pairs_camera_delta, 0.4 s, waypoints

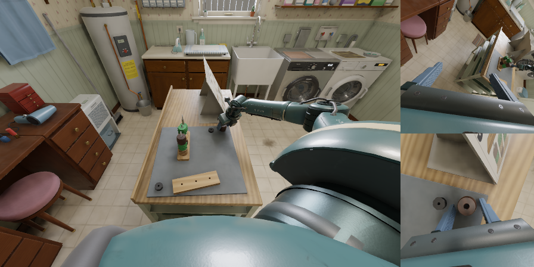R 131 -42 808, -18 41 89, 88 -34 34, 55. L -523 182 136, 0 -7 100, 89 -46 -3, 110. Base. Head -32 44. Camera 572, 0 -72 -70

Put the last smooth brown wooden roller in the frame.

R: position x=-1 y=+6 z=+9 rotation rx=+0.1 ry=+0.1 rz=-0.1 grip=-1 | L: position x=+0 y=+0 z=+0 | base forward=+0 left=+0 turn_left=+0.0 | head pan=+0.1 tilt=+0.0
